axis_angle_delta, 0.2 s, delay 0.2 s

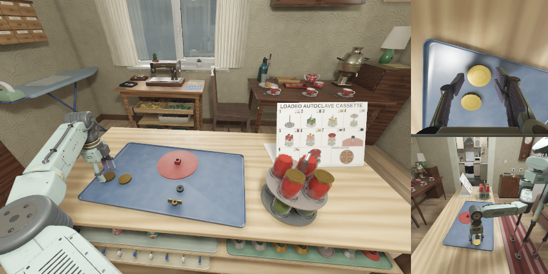R 702 469 38, 0 0 -100, 99 16 0, 63. Base. Camera 244 6 559, 82 6 -57, 7 -100 0

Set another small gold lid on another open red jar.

position: 0.0 -0.1 -1.5; rotation: -0.28 -0.70 0.66 0.1
base: 0.0 0.0 0.0
